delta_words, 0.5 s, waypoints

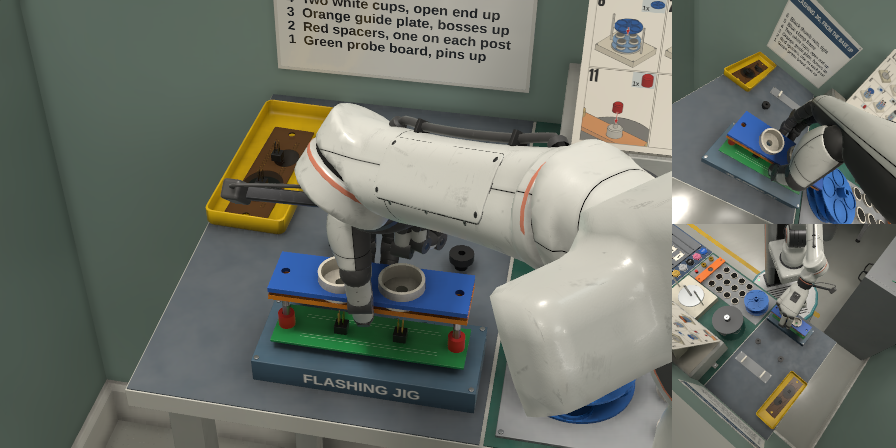R 13 787 858, 0 100 1, 22 -1 97, 52, tips 21 30 176, 34 103 178, 9 103 178, -15 61 80, -31 60 72. Base. Camera 892, -2 63 77, 100 3 0

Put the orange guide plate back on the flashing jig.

R left 1 down 1 near 8 tipnear 1 close 15t502525494i499487498m500488497r500501500l501500500 B500500500
